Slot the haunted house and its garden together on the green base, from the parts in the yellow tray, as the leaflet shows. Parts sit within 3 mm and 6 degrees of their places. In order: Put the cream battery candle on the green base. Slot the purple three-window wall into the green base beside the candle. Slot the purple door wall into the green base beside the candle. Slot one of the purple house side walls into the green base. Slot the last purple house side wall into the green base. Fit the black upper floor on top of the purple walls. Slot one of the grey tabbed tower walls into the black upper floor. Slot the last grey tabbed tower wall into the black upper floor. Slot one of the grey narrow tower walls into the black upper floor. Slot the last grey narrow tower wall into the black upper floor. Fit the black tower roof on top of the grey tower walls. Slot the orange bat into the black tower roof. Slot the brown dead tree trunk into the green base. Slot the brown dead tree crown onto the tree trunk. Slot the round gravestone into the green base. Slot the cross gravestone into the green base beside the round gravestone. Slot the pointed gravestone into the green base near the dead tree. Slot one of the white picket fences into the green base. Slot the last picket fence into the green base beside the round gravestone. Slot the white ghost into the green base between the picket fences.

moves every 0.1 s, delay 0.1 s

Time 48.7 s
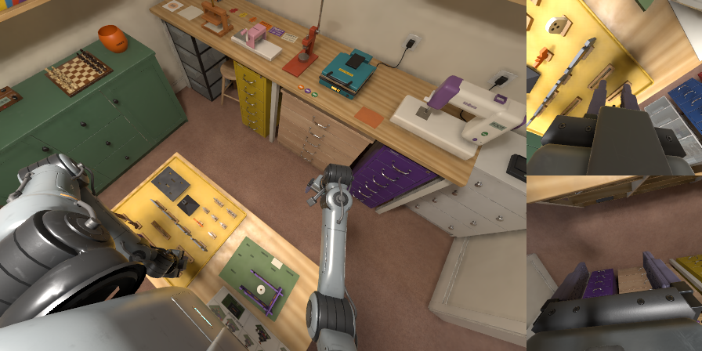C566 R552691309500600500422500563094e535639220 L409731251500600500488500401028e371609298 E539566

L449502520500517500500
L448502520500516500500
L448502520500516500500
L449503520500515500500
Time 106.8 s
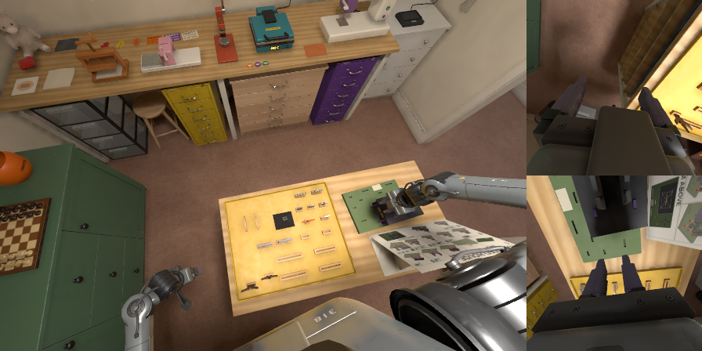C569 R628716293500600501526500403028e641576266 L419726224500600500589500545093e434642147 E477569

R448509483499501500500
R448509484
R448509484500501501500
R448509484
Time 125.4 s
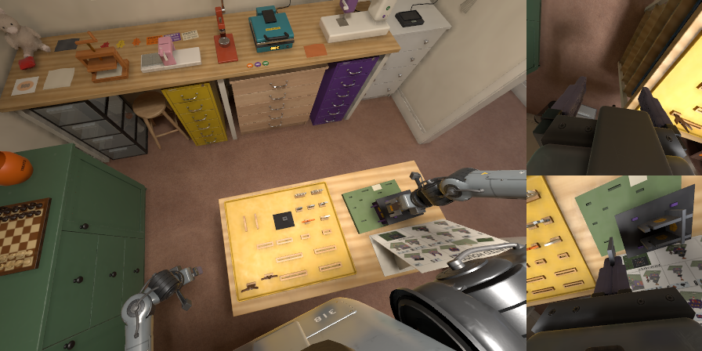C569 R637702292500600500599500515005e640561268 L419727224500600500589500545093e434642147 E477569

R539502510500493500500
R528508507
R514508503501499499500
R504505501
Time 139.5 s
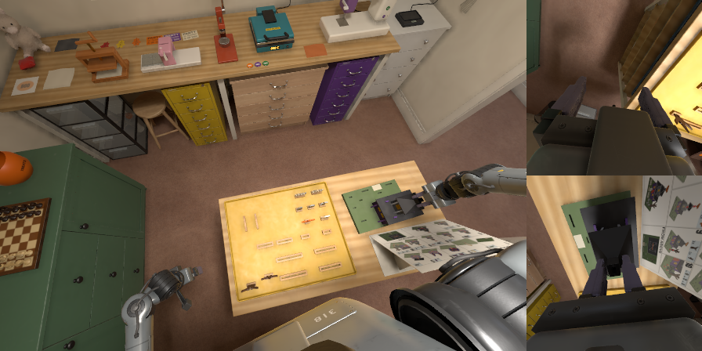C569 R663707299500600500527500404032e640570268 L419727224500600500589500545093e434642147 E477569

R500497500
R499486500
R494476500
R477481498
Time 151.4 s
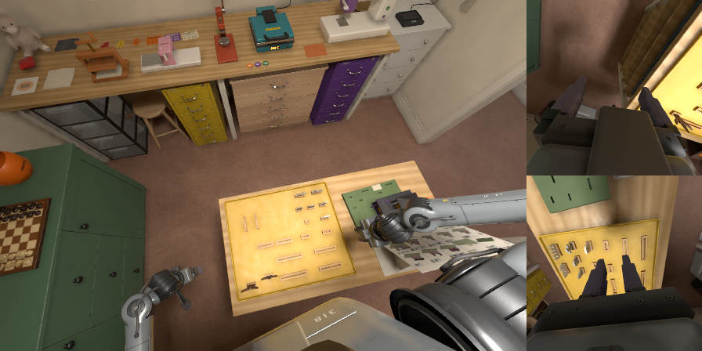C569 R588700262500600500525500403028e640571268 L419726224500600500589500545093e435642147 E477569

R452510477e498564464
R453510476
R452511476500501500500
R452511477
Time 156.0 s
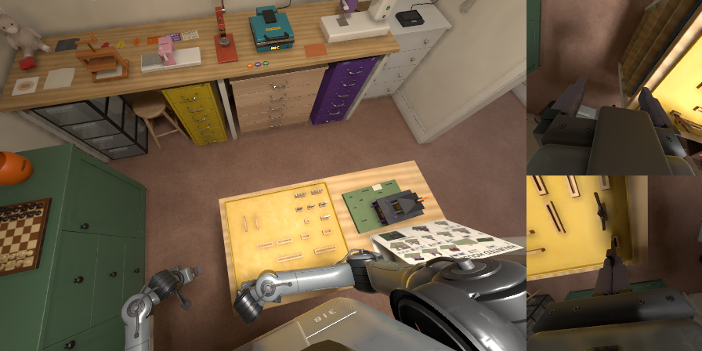C569 R488715213499600500520500402005e573651233 L419727224500600500589500545093e435642147 E477569

R542479522
R546490524500499499500
R548498525e544486494
R548503525e543484502
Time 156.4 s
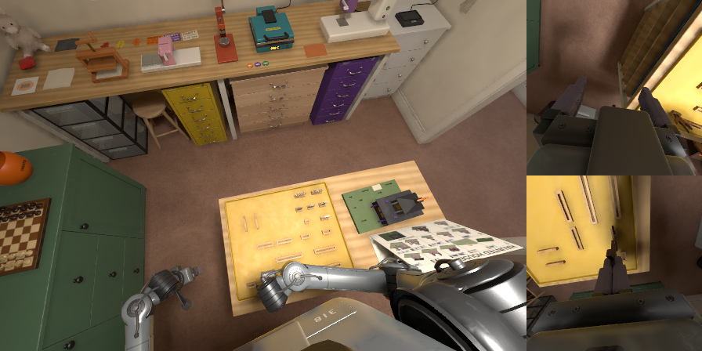C569 R504710222500600500521500402005e588648228 L419727224500600500589500545093e434642147 E477569

R548506525e542482508
R548507524500499500500e541479511
R547507524e540476515
R547508524500499500500e538473520
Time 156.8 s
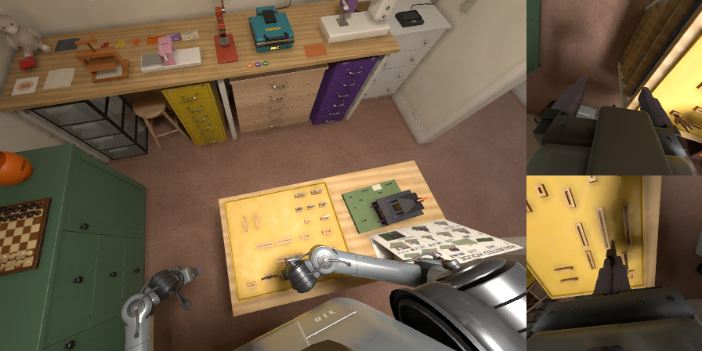C569 R528712234500600500522500402005e612637233 L419727224500600500589500545093e434642147 E477569

R547508524e537469526
R548507524e535465528
R547507524500499500500
R547507524
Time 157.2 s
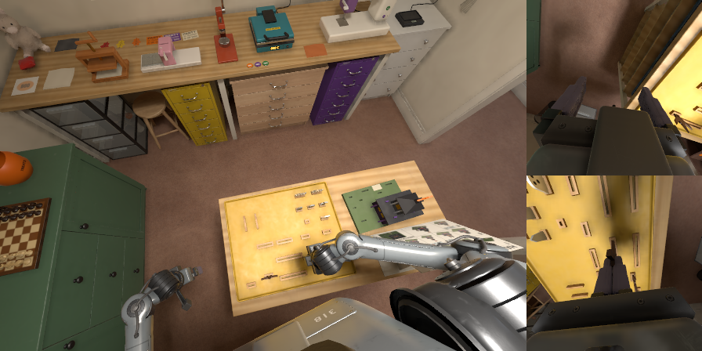C569 R547715244500600500523500403005e624626241 L419726224500600500589500545093e435642147 E477569

R547507524500499500500
R548507524
R547508525
R547507525500499500500
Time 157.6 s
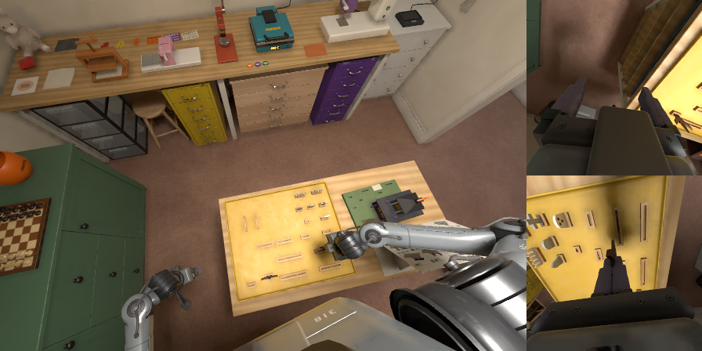C569 R567718254500600500524500403005e635609250 L419726224500600500589500545093e435642147 E477569

R548507524
R548507524
R547507524500499500500
R547508524
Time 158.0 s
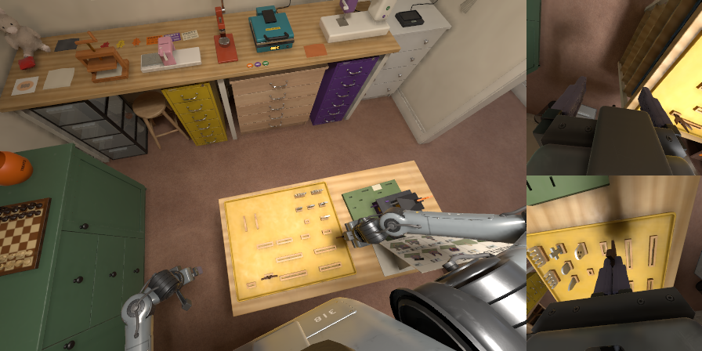C569 R588722265500600500525500403005e640596256 L419726224500600500589500545093e435642147 E477569

R547508524
R547509524501499500500
R546510524
R545513523
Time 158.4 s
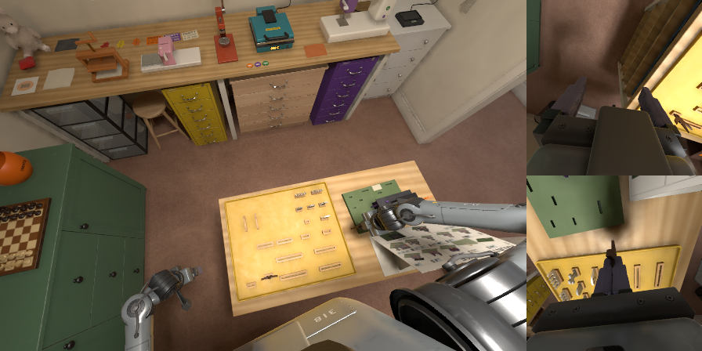C569 R612726277500600500526500404005e641588259 L419726224500600500589500545093e435642147 E477569

R542515522
R533517516
R522517510
R510513505
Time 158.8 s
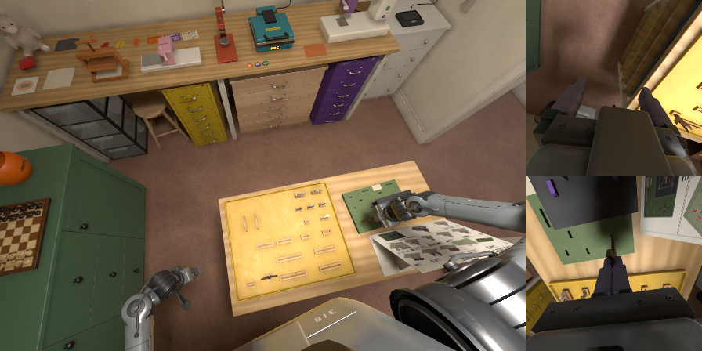C569 R626733284500600500526500404005e640594258 L419726224500600500589500545093e434642147 E477569

R503507502
hold
hold
hold
R500501500
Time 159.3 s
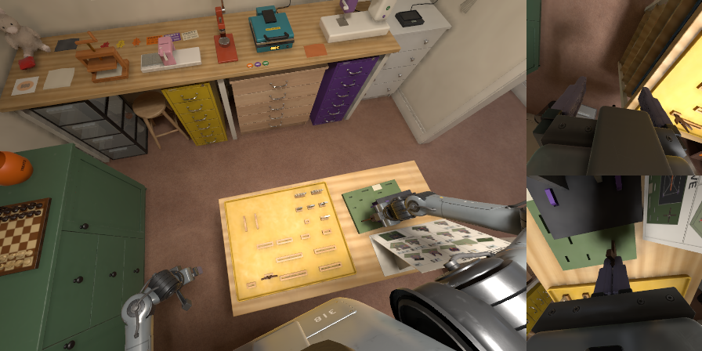C569 R627735285500600500526500404005e639596258 L419726224500600500589500545093e434642147 E477569

R500503500
R500504500500499500500
R500505500
R500505500
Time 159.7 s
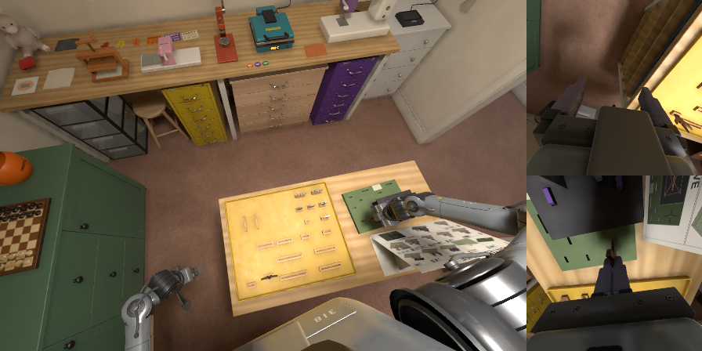C569 R627737285500600500527500404005e639597257 L419726224500600500589500545093e434642147 E477569

R499505500
R500506500
R500506500
R500504500
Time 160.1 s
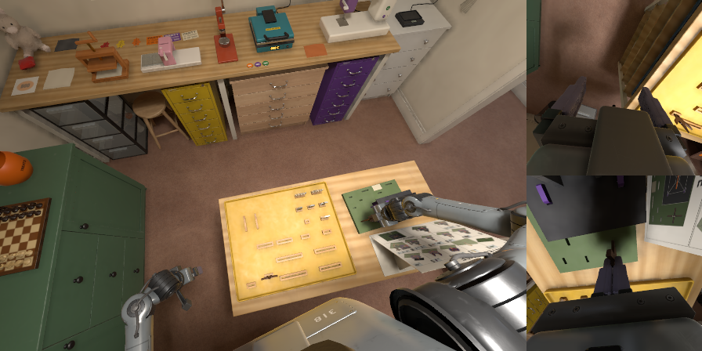C569 R627740285500600500527500404005e638600256 L419726224500600500589500545093e435642147 E477569

hold
hold
R500500500
hold
hold
hold
R500500500500500500513
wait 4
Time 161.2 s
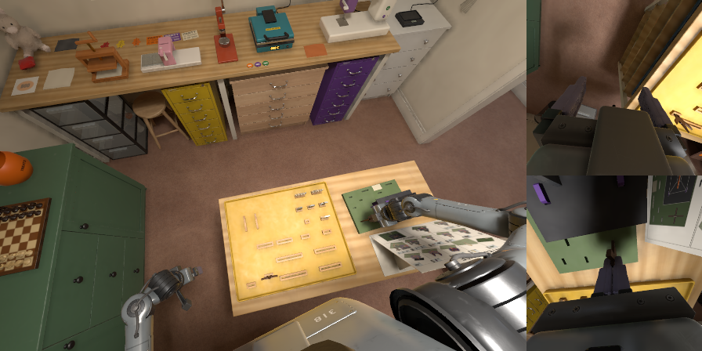C569 R627740285500600500527500404005e637601256 L419726224500600500589500545093e435642147 E477569

hold
R500495500
R500482500
R497470498500500500510
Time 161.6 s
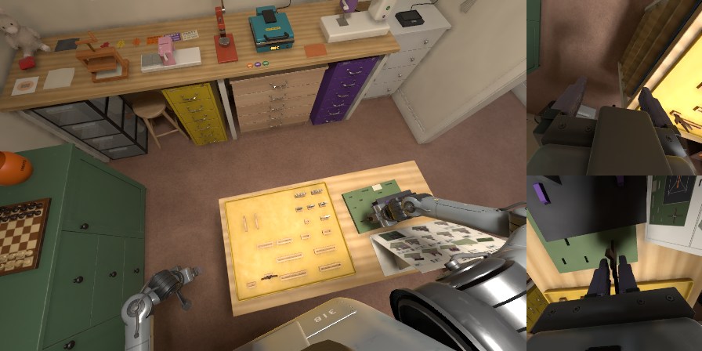C569 R627739285500600500527500404018e638600257 L419726224500600500589500545093e435642147 E477569

R488464493
R475468487
R462480480499501500500
R454492476
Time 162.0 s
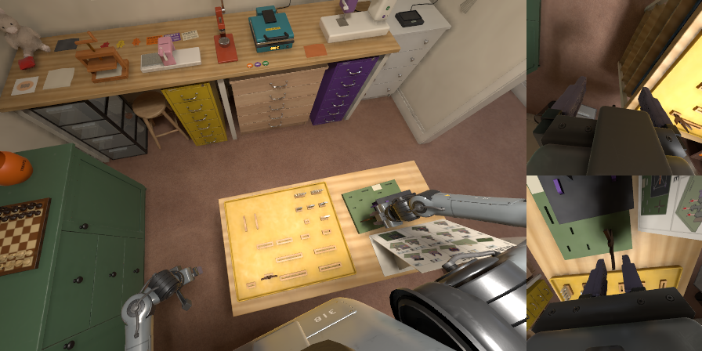C569 R622725282500600501527501404028e641585261 L419727224500600500589500545093e434642147 E477569

R450498474
R451500475
R451502475500501500500
R451503475
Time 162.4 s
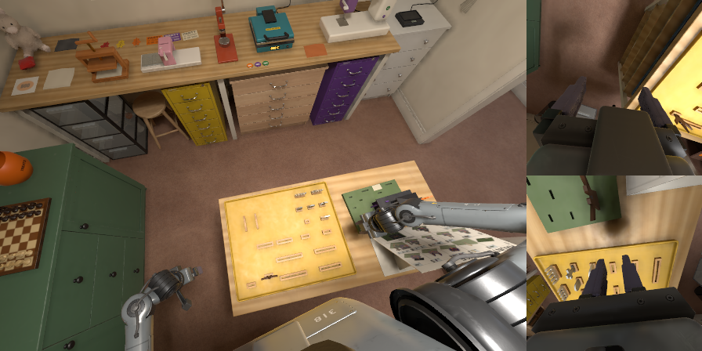C569 R598723270500600500526500403028e640592258 L419726224500600500589500545093e435642147 E477569

R452504474500501500500
R452503475
R452503475500501500500
R451503475
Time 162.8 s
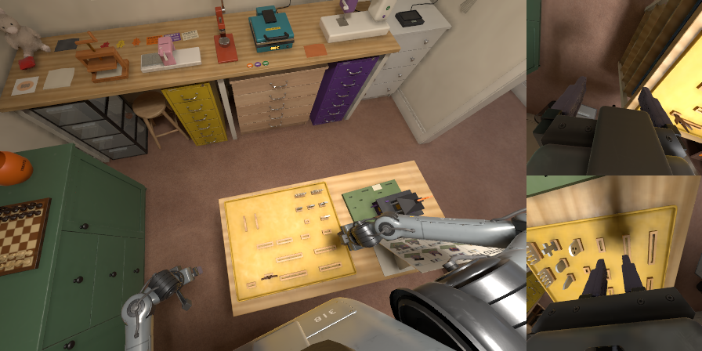C569 R577724259500600500525500403028e636606251 L419726224500600500589500545093e435642147 E477569

R452503475500501500500
R452503475
R452503474500501500500
R451503475
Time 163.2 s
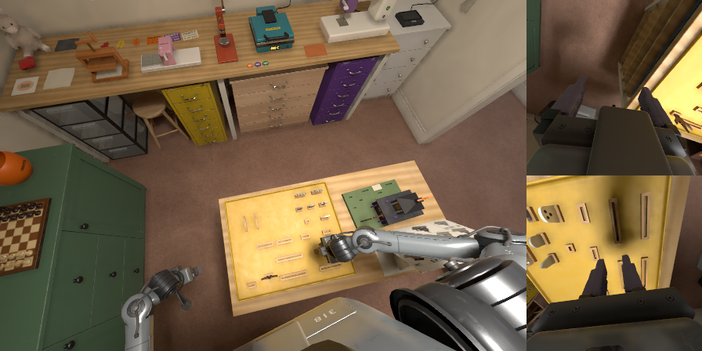C569 R558725249500600500523500403028e630618245 L419726224500600500589500545093e434642147 E477569

R452503475500501500500
R452503475500501500500
R452504475500501500500
R452504475500501501500
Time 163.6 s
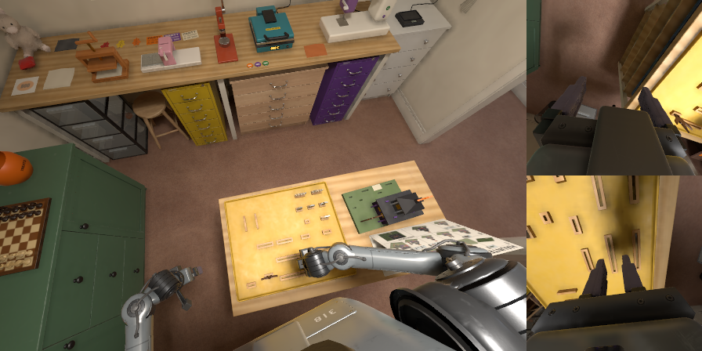C569 R537727238501600500522500402028e617632239 L419726224500600500589500545093e434642147 E477569

R452505475500501501500
R453508476500501500500
R454511476
R461514479
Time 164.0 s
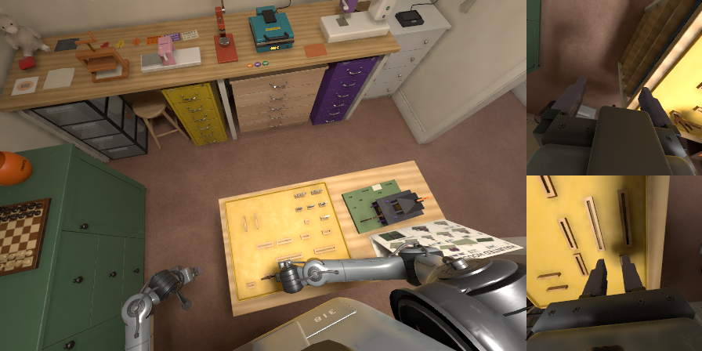C569 R513730225500600500520500402028e594646238 L419726224500600500589500545093e434642147 E477569

R474516486
R487514493
R495507498
R499502500
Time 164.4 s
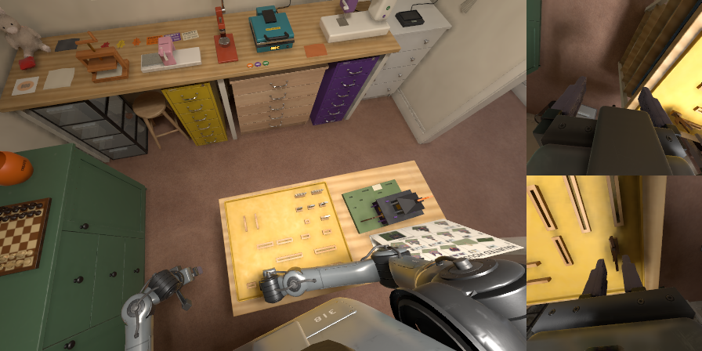C569 R503736220500600500520500402028e586648238 L419726224500600500589500545093e435642147 E477569

hold
hold
R500510500500501500500
R500521500
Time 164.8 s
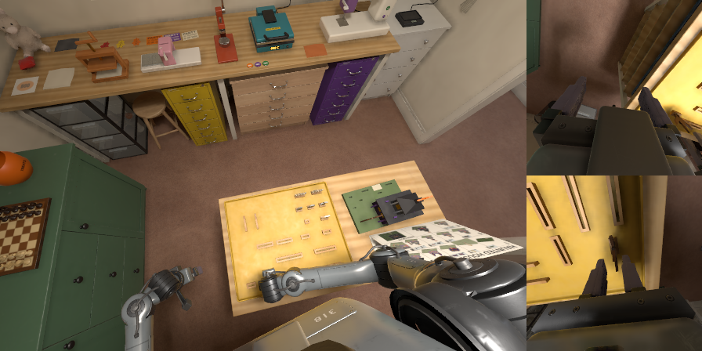C569 R503736220500600500520500402028e585649238 L419726224500600500589500545093e435642147 E477569

R500522500
R500517500
R500510500
hold
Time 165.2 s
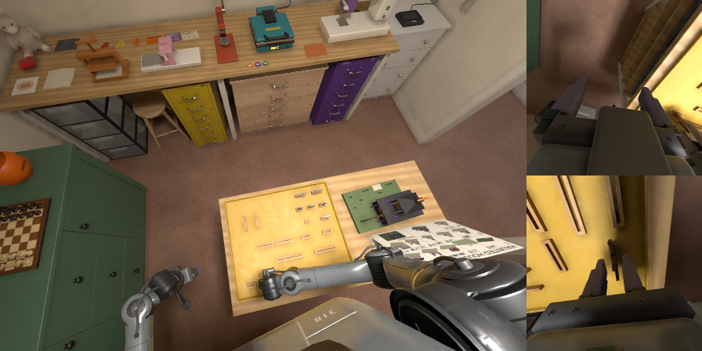C569 R503745220500600500520500402028e582649238 L419726224500600500589500545093e435642147 E477569

R500500500
R501500500500500500472
hold
hold
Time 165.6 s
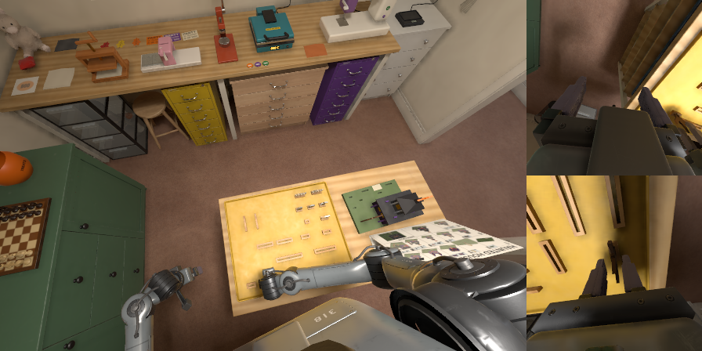C569 R503746220500600500520500402028e581649238 L419726224500600500589500545093e435642147 E477569

hold
hold
hold
hold
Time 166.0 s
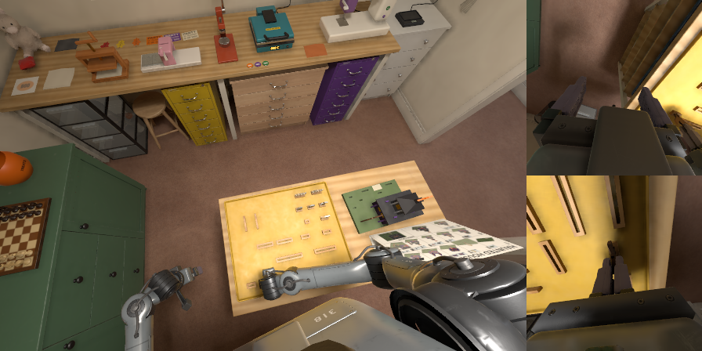C569 R503746220500600500520500402006e581649238 L419726224500600500589500545093e435642147 E477569

hold
hold
hold
R500488500
R502476501
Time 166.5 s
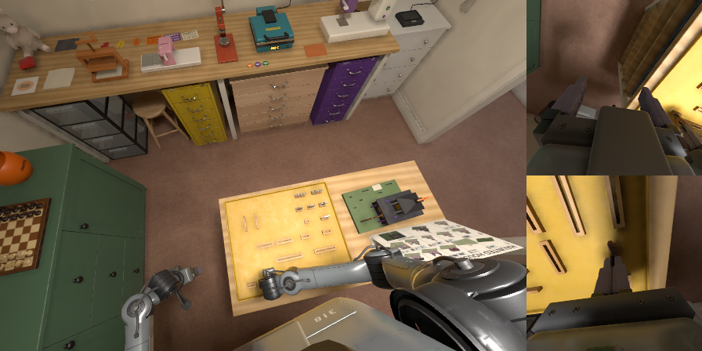C569 R503745220500600500520500402005e581649238 L419726224500600500589500545093e435642147 E477569

R513473507500498500500
R526476514500495500500
R538482520500491500500
R544487523500487500500
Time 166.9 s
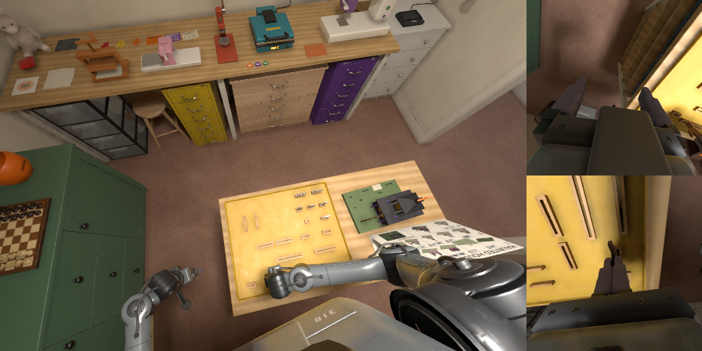C569 R513733225500600500527500404005e596645240 L419726224500600500589500545093e435642147 E477569

R547489525500485500500
R547489525500483500500
R547489524500482499500
R545489524500482499500e532471522
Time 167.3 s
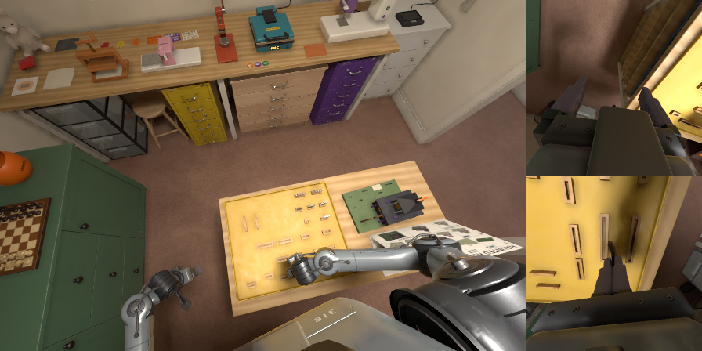C569 R531729235500600500547500412005e609637244 L419726224500600500589500545093e435642147 E477569

R543490523500482500500e529469525
R542490523500481500500
R541490520500481500500
R540491521500482500500
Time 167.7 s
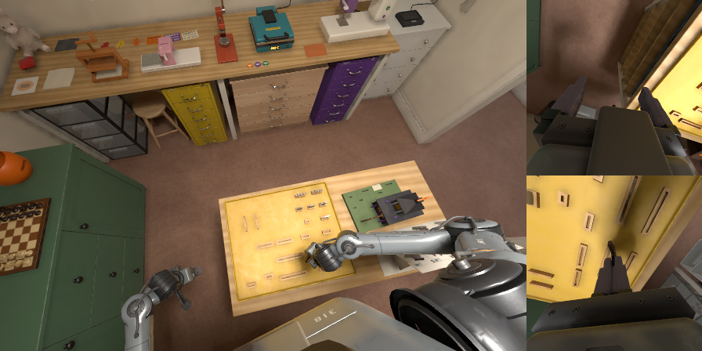C569 R552723246500600500573500431005e625619256 L419726224500600500589500545093e435642147 E477569

R539491521500482500500
R539491520500481500500
R539490521500481500500
R539490521500482500500
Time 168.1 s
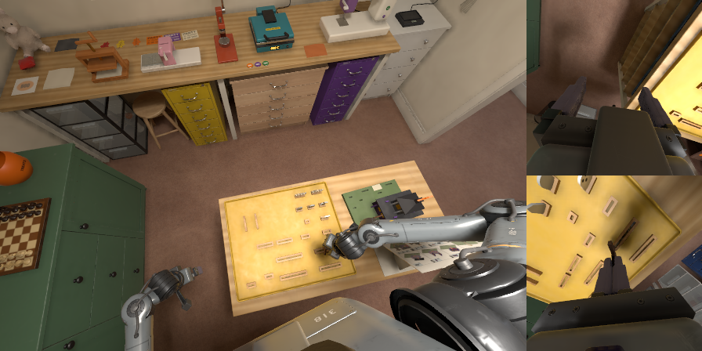C569 R570719255500600500589500455005e634603262 L419726224500600500589500545093e435642147 E477569

R540491521500482500500
R541491521500482500500
R542490522500482500500
R542489523500482500500
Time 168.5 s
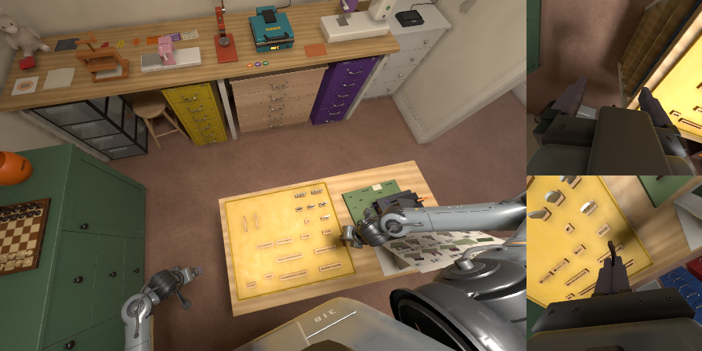C569 R588715264500600500598500481005e639587265 L419726224500600500589500545093e435642147 E477569

R544489524500481500500
R546490524500482500500
R547491524500483500500
R547492525500484500500
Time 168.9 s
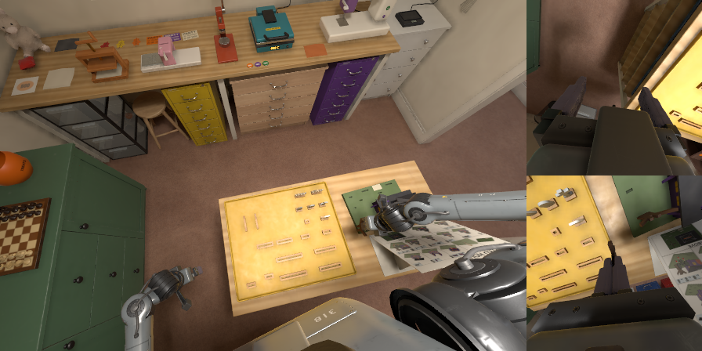C569 R605711274500600500600500505005e641576266 L419726224500600500589500545093e435642147 E477569

R546496525500485500500
R543502523500487500500
R531511516
R517518508500498500500
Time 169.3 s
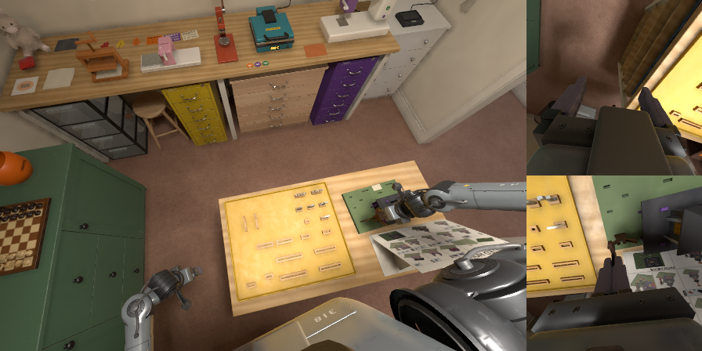C569 R625710284500600500597500526005e641569266 L419726224500600500589500545093e435642147 E477569

R506515503
R501508501
hold
hold
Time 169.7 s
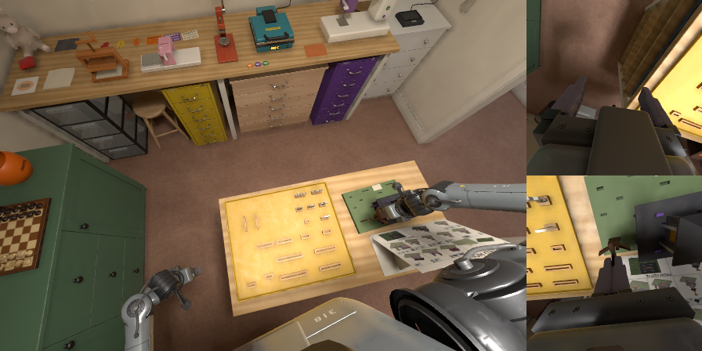C569 R627716285500600500596500527005e641574266 L419726224500600500589500545093e435642147 E477569

hold
R500502499
R500504499
R500507499
R500509500
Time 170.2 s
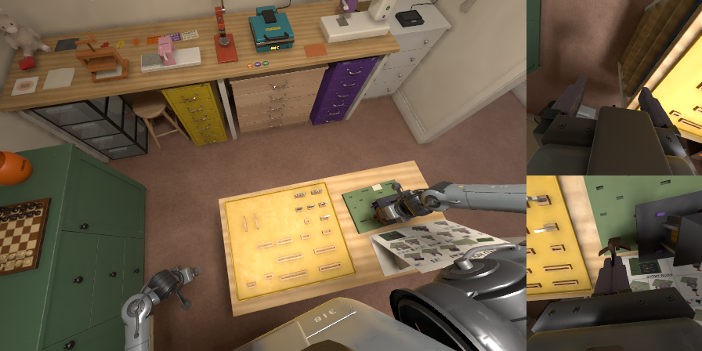C569 R627717285500600500596500527005e641575266 L419726224500600500589500545093e435642147 E477569

R500511500
R500512500
R500512500
R500512500
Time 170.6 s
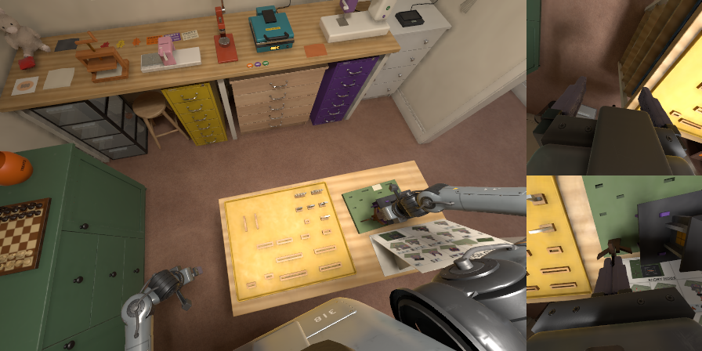C569 R627721285500600500596500527005e640580265 L419726224500600500589500545093e435642147 E477569

R500511500
R500510500
R501512500
R500515500
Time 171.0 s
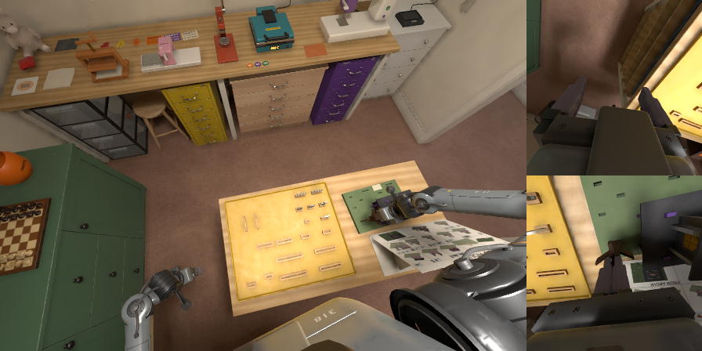C569 R627727285500600500596500527005e639586265 L419726224500600500589500545093e435642147 E477569

R500512500
R500508500
hold
hold
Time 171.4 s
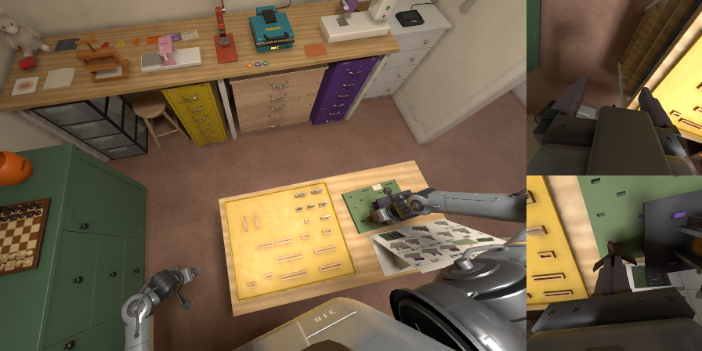C569 R627731285500600500596500527005e638590264 L419726224500600500589500545093e435642147 E477569

hold
hold
R500501500500500500513
hold
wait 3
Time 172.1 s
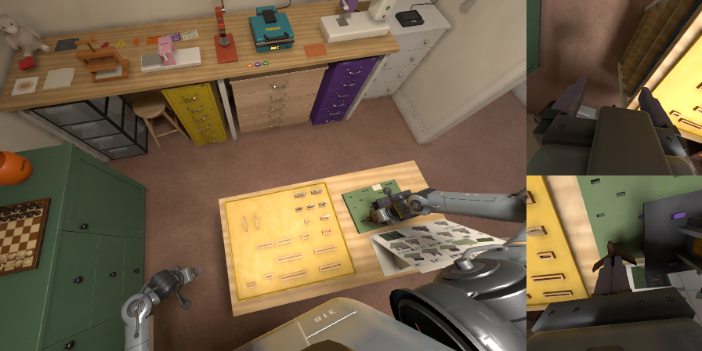C569 R627732285500600500596500527017e638590264 L419726224500600500589500545093e435642147 E477569

hold
R500497500
R500485500
R497474500
